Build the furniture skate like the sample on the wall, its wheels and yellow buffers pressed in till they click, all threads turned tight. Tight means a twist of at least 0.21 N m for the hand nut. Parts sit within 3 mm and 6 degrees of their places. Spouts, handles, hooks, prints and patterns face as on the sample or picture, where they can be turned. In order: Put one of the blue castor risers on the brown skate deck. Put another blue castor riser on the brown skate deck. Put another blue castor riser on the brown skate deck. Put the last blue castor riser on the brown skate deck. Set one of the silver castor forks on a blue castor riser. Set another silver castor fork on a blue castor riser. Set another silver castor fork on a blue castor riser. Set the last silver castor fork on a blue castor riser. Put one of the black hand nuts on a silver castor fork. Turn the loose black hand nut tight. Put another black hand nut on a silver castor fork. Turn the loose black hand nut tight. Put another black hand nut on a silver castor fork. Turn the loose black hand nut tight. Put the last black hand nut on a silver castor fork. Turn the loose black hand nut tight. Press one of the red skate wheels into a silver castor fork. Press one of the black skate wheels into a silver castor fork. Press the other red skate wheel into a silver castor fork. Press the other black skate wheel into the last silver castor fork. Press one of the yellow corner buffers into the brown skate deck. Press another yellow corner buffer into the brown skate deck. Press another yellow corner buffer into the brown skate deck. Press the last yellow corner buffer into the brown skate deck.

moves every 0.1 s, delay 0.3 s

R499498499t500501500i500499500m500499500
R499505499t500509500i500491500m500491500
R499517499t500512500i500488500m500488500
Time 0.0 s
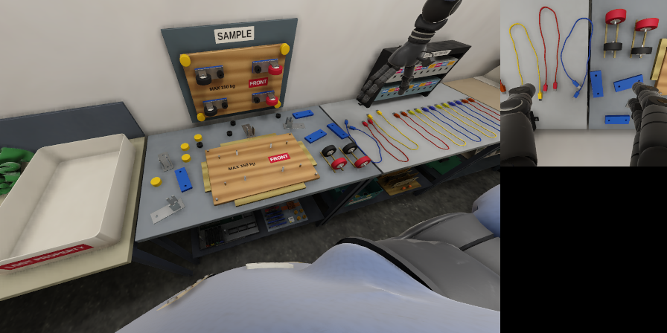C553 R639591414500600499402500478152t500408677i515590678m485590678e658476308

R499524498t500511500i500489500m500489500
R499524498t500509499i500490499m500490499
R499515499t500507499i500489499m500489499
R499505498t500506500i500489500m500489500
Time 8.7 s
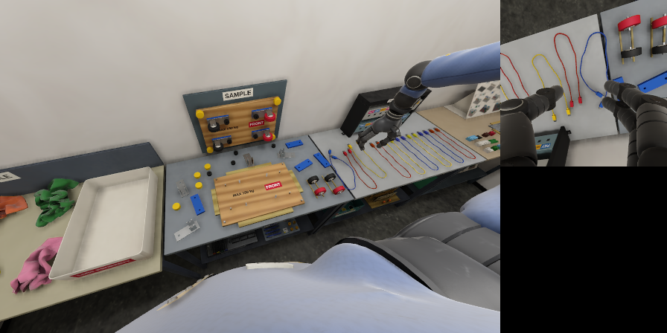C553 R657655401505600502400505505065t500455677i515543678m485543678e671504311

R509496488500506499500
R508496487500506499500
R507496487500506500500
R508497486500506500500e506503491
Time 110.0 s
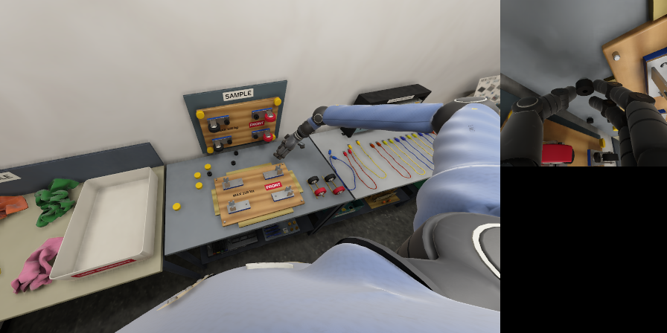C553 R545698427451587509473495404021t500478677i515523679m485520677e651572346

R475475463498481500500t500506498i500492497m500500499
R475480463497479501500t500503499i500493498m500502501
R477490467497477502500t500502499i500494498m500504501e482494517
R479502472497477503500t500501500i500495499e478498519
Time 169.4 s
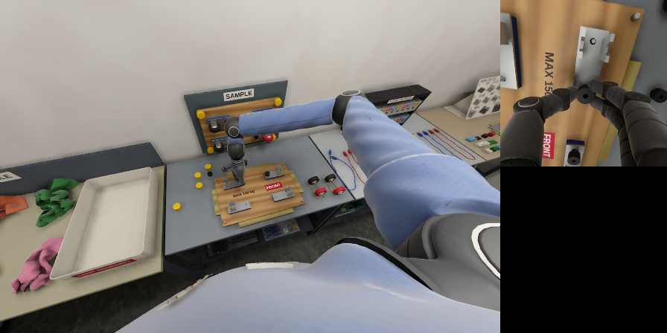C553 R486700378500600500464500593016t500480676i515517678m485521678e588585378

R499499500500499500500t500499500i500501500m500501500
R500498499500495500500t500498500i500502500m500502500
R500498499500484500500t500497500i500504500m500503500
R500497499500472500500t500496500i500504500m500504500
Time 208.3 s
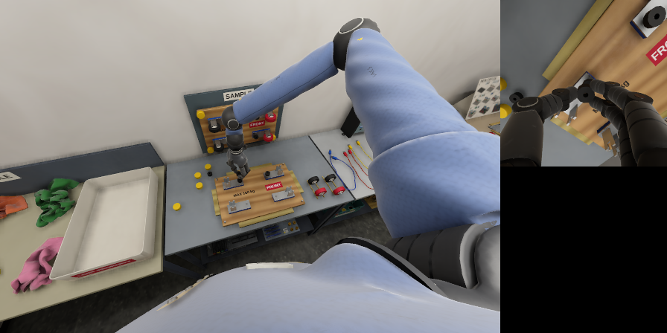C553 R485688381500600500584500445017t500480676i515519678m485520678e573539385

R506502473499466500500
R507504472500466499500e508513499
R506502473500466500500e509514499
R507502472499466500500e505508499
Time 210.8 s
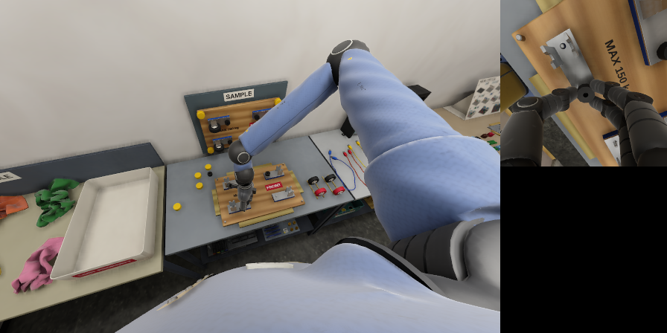C553 R497699343501600501525499597017t500480676i515519678m485520678e574552385

hold
R500499499500505501500t500511496i500491496m500490496
R500498500499512501500t500514495i500488496m500488496
R499498500499524501500i500488495m500488495
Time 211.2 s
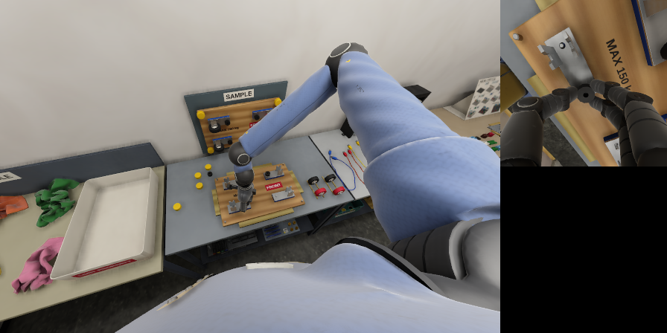C553 R497700343501600501526499597017t500480676i515520678m485520678e573553385

R499498500500535501500t500515495m500488496
R499498500500543500500t500515494e509507499
R499498500500546500500
R499498500501547500500
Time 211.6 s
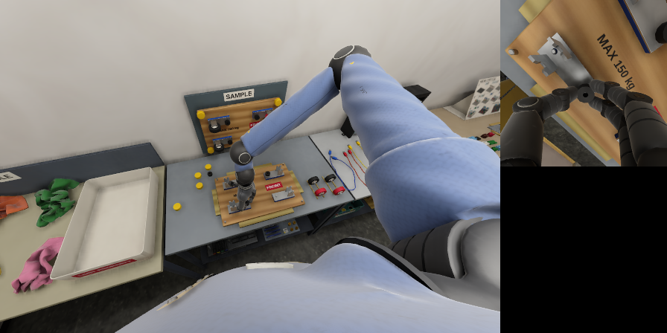C553 R496700343500600500550500587016t500480676i515519677m485519677e576555385

R499498500501548500500
R500498499500548500500e508508498
R500498499500548500500
R500499499500548500500
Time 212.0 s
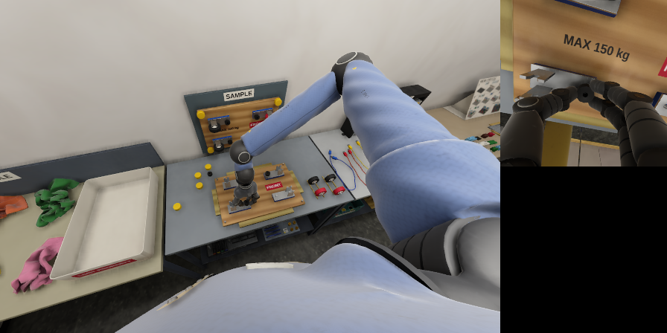C553 R496700343500600500594500535016t500480676i515518677m485519677e579559384

R500498499501548500500
R500498499501548500500e509509498
R500498499500547500500
R500498499500547500500e508509497
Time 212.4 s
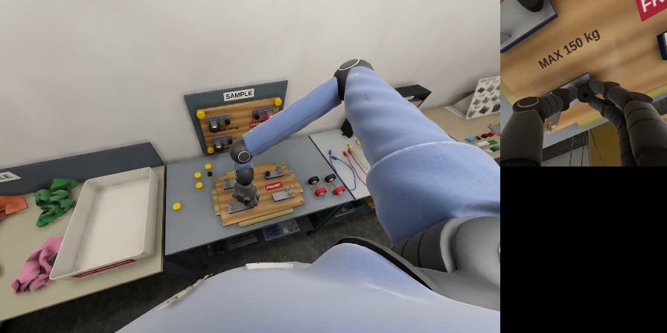C553 R496700344500600500593500464016t500480676i515518677m485519677e582563383

R501498498500548500500
R500498498501548501500e509508497
R501498498501548500500
R500498498500548500500
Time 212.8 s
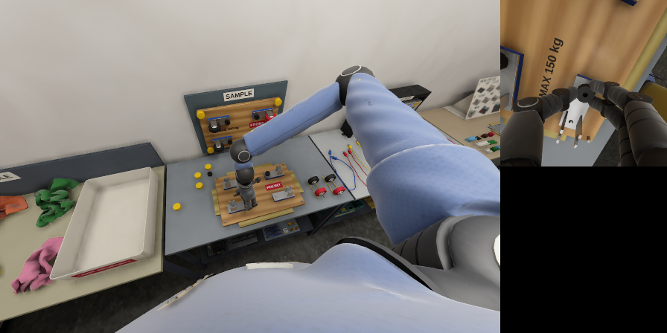C553 R496700344500600500546500411016t500480676i515518677m485519677e585567382

R500498498500548500500e509509497
R500498498500547500500
R500498498500547500500e508508497
R500498497500548501500
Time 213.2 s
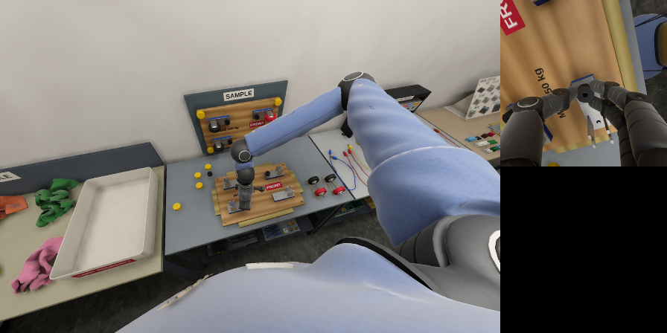C553 R497700344500600500476500403016t500480676i515518677m485519677e588571381

R500498497500548501500e507507496
R500498498500548500500
R499498498500548500500
R499498497500548500500e506507497
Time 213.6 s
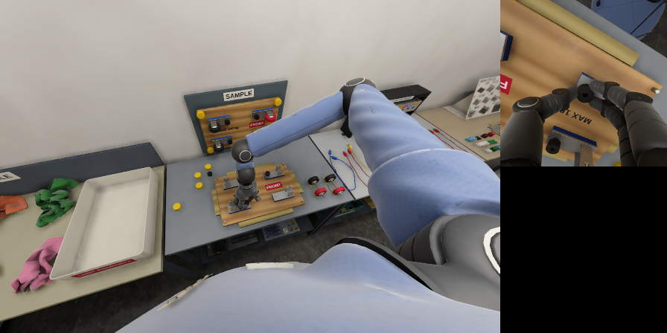C553 R497700344500600500418500443016t500480676i515518677m485519677e590575380

R499498498500547500500
R499498498500547500500
R499498498501548500500e505506498
R499498498501548500500
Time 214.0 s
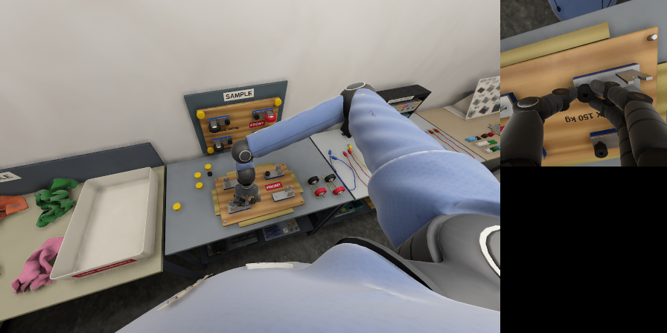C553 R497700343500600500401500512016t500480676i515518677m485519678e592579379

R498498498500548501500
R499498499500539501500
R499498499500520500500e503501499
hold
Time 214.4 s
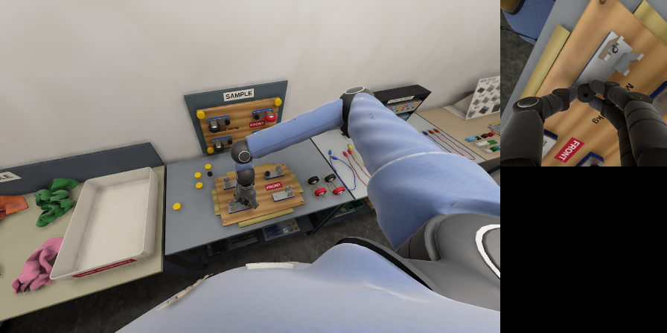C553 R497700343500600500433500574016t500480676i515519677m485519678e592582378

hold
R500499499t500513495i500491497m500490496e503494501
Rt500505498i500497499m500496499e501491502
Rt500499500i500501500m500501500e498488503
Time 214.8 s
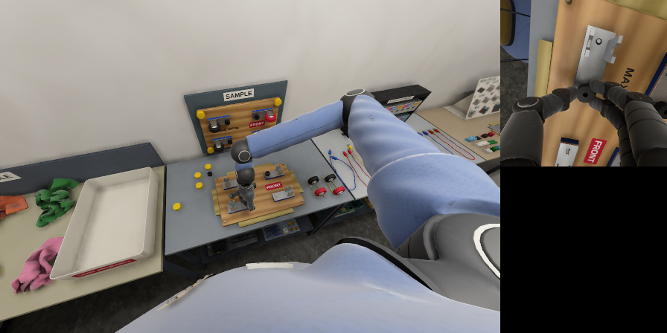C553 R497700343500600500455500590016t500480676i515518677m485519677e593584377

R499498499500496500500t500498500i500502500m500502500e499486504
R500497499500484500500t500497500i500503500m500503500e498489502
R500497499500471500500t500497500i500503500m500503500
R500497499500461500500
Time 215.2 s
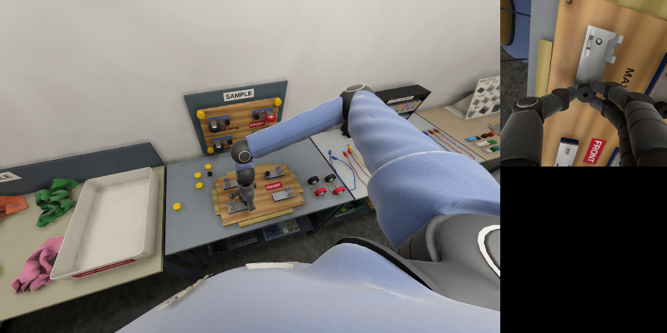C553 R497700343500600500455500589019t500479676i515520677m485520678e592580379

R500497499500455499500m500502500e499492502
R500497500500453499500m500501500
R499497501500452500500e500488502
R499497500500452500500t500499500i500501500
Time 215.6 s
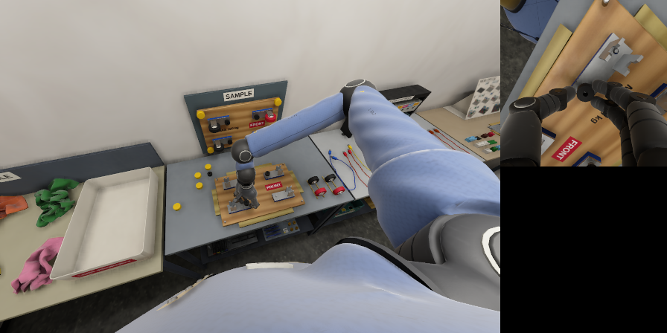C553 R497699343500600500419500559025t500476676i515523678m485523678e591576380

R499497499500452499500
R499497500500452499500t500499500m500501500e498491502
R499498500500452500500t500499500i500501500
R499498500500452500500e498490501
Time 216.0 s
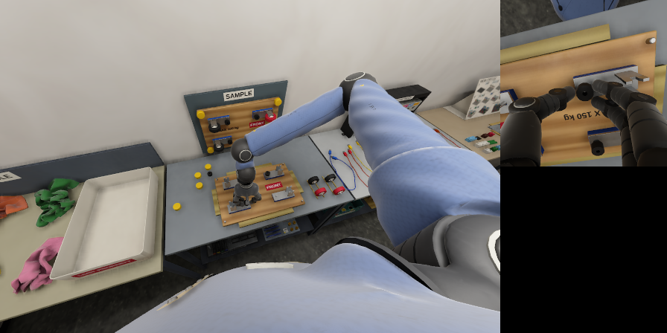C553 R497699343500600500400500490026t500475676i515524678m485524678e589572381

R499498499500454500500
R498498500500455499500e501500500
R499499499500454499500
R499499499500453500500
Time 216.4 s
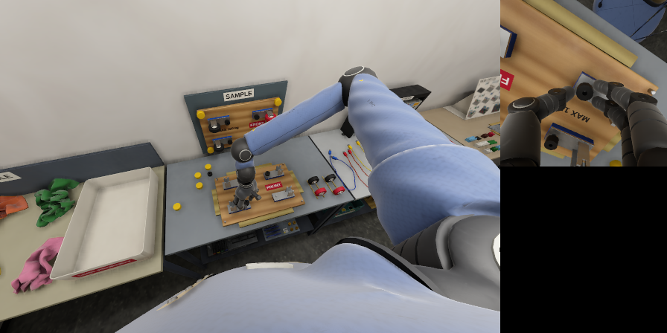C553 R497698344500600500432500427028t500474676i515525678m485525678e587568382

R498499499500453500500e497493501
R498499499501452500500
R498499499501452500500e497489502
R499499498500452499500
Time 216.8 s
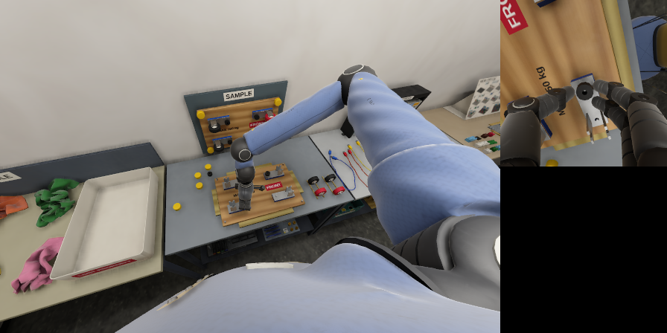C553 R497698344500600500495500400028t500474676i515525678m485525678e586567382

R498498498500452499500
R499499498500452500500
R499499498500452500500e497490501
R499499498500452499500
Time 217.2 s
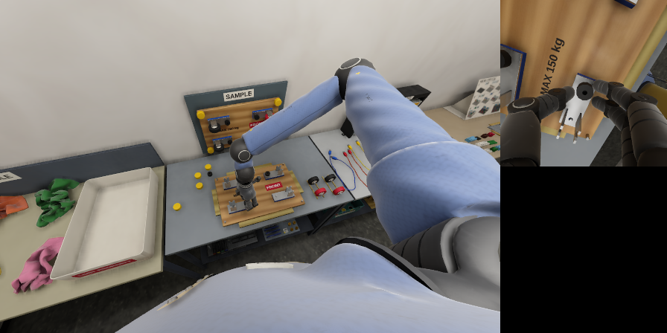C553 R496699344500600500563500422028t500474676i515525678m485525678e583562383

R499499498500452499500
R499500498500452500500e497492500
R499500498500452500500
R500500498500452499500
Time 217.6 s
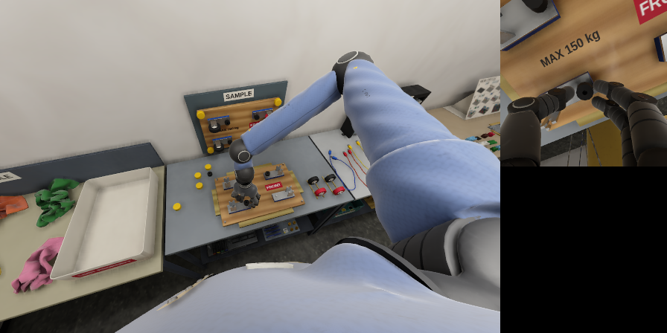C553 R496699343500600500599500484028t500474676i515525678m485525678e579558384

R500500498500452499500
R500500498500452500500
R500500498500452500500
R500500499500452499500e491487502
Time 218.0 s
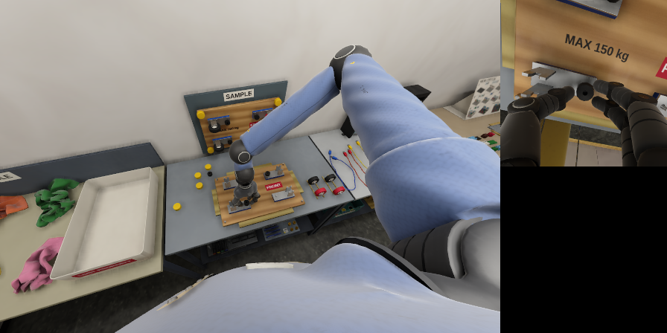C553 R496699343500600500585500553028t500474676i515525678m485525678e577555385

R500501499500451499500
R499500499500455500500e494489501
R500500499500472500500
hold
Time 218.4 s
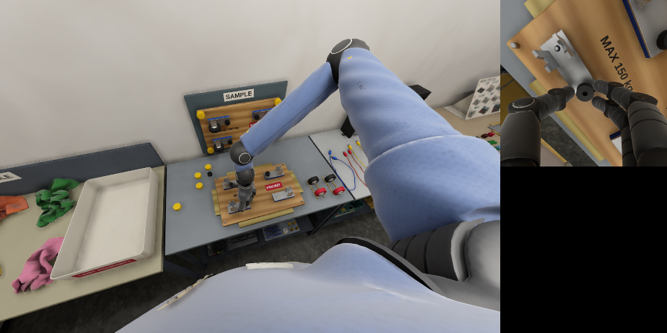C553 R496700343500600500527500596028t500474676i515525678m485525678e573551385

hold
hold
Rt500503500i500497500m500496500
R499499498500502500500t500504500i500496500m500495500
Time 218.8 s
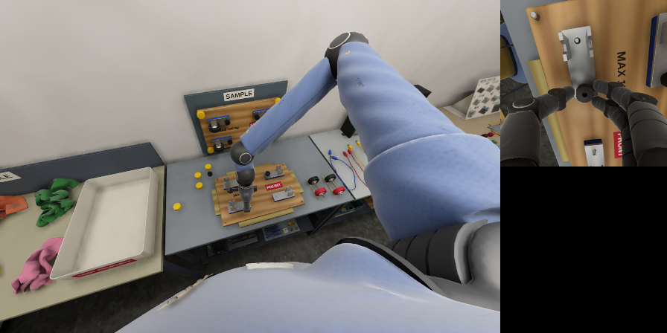C553 R497700343500600500493500600028t500474676i515525678m485525678e571547386

R499499498500507500500
R499499499500513500500t500504500i500496500m500495500
R499499499500524500500t500499501i500496501m500500499
R499499499500535500500t500499500i500496500e517519498
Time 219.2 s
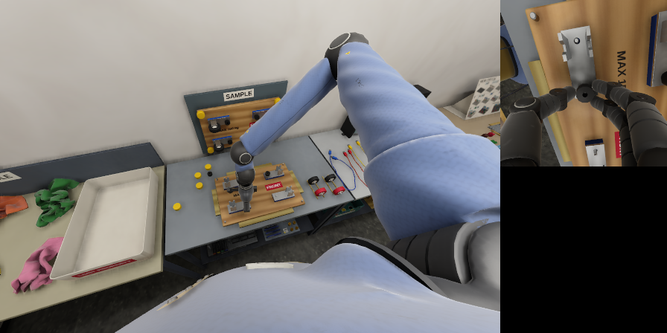C553 R497700343500600500496500600023t500476676i515522678m485522678e571547386

R499499499500540500500t500504499i500499500m500496499e522528496
R499499499500542500500t500511496i500495497m500491498
R499499499500544500500t500517493i500490495m500486496
R499499499501547500500t500517493i500488495m500487495
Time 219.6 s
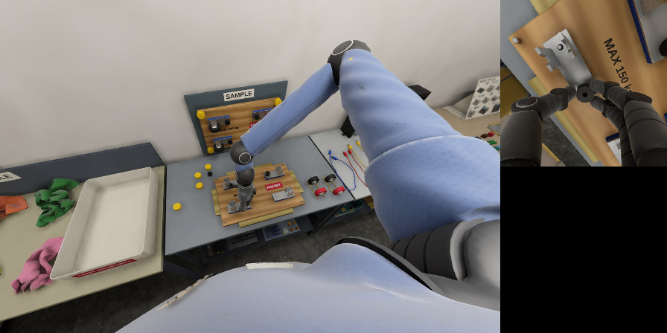C553 R497700343500600500537500593021t500476677i515519678m485522678e575552385

R499499499501549500500i500488496m500487496
R499498499500549500500e510509498
R500498499500549501500m500487496
R500499499501549501500
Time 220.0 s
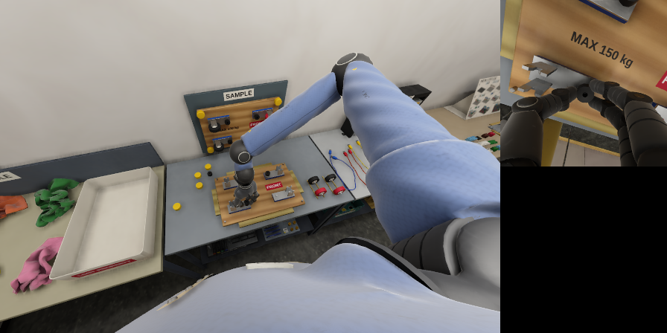C553 R496700343500600500587500549016t500480676i515518677m485519677e580559384

R500498499500549500500e507509497
R500498499500549500500
R499499499500549500500
R500499499500549500500e509510497
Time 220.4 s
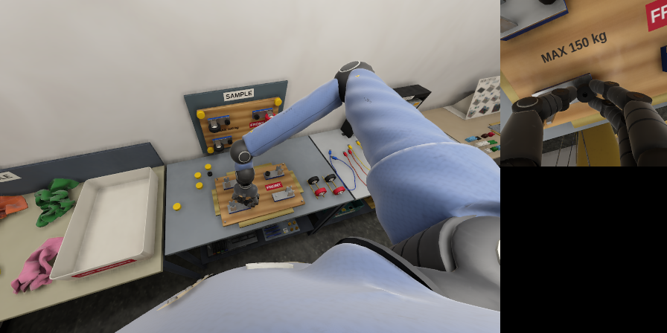C553 R496700344500600500597500477016t500479676i515518677m485518678e583564383

R500498499501548500500
R500498499501547500500e504502499
R500499499500546501500e504497499
R500499499500546501500
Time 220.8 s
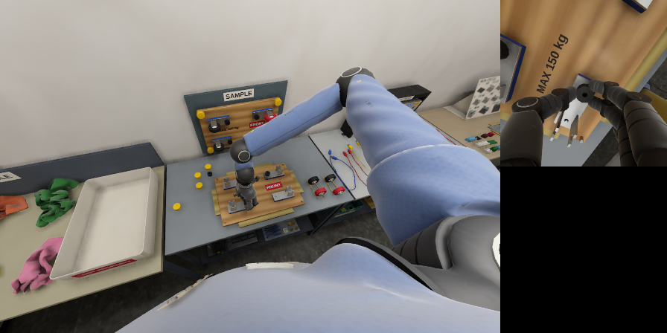C553 R496700344500600500556499417016t500479676i515518677m485518678e586568382

R500498498500548500500
R500499498500549500500e507509497
R500499498501549500500
R500498498501548500500
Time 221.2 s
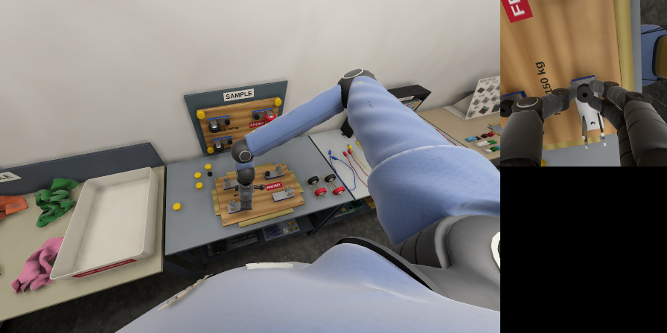C553 R497700344500600500490500401016t500479676i515518677m485518678e587569382

R500499498500547500500e507508497
R500499498500547500500
R500498498500547500500
R500498498500547500500e507507497
